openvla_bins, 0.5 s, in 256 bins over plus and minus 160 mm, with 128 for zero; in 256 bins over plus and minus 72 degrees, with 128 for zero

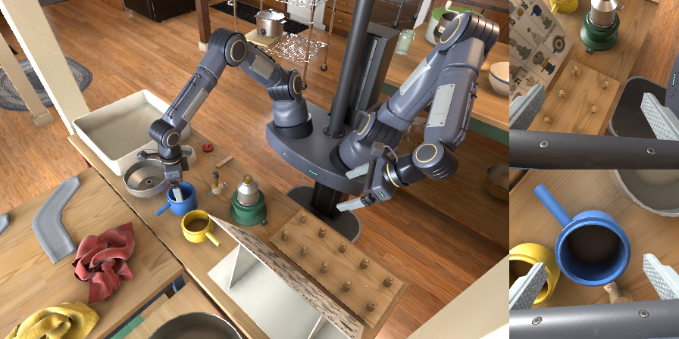R -255 52 1036, 0 69 72, -18 -71 68, 110. L 244 54 809, -62 33 72, 39 -67 64, 110. Base. Camera 1670, 0 -69 -72

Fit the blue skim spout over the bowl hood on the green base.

128 133 131 128 128 128 254 128 128 128 128 128 128 254 128 128 128
